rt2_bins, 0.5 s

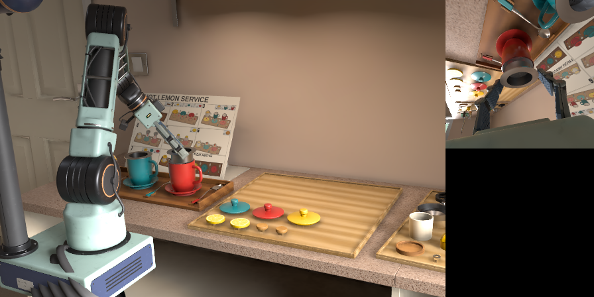R 544 122 953, 40 -43 -81, 73 69 -1, 91. Base. Camera -829 -866 1411, 82 50 -27, 50 -86 -6

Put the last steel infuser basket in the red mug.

0 127 131 104 128 128 128 96 128 128 128
